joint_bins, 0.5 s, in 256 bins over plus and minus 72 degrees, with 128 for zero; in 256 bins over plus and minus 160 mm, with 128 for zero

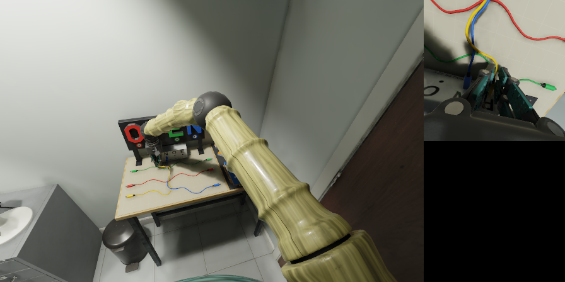R joints 103 -14 35 55 -39 -54 39, 875 207 48, 3 1 -100, -12 99 1, 11. Torso joints 757. Camera 136 -12 756, 78 -11 -62, -14 -99 0

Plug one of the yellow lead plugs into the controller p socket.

128 128 128 128 128 128 128 69 128
